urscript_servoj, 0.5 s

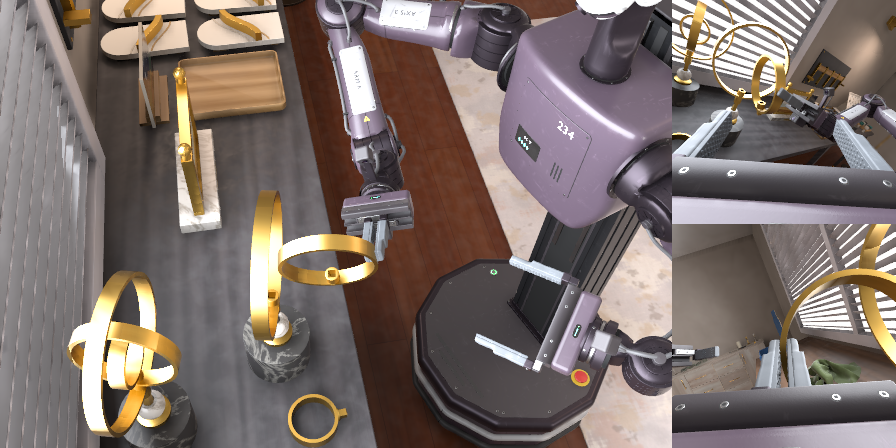R joints 93 47 -120 123 44 -14 -92, 515 37 318, 57 79 24, 81 -51 -28, 7. L joints -18 50 51 133 -58 35 -81, 418 218 358, 50 -86 -8, -77 -48 42, 110. Torso joints 632. Camera 875 539 1223, -30 -51 -81, -87 49 1
servoj([1.6216, 0.8212, -2.1021, 2.1460, 0.7606, -0.2424, -1.5982]) # right
rq_move(240) # right
servoj([-0.3064, 0.8660, 0.8965, 2.3271, -1.0087, 0.6043, -1.4190]) # left
rq_move(0) # left
set_torso([0.632])

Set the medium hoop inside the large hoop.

servoj([1.5336, 0.7503, -2.0596, 1.9603, 0.9113, -0.1145, -1.6454]) # right
rq_move(255) # right
servoj([-0.3074, 0.8638, 0.8989, 2.3293, -1.0097, 0.6053, -1.4185]) # left
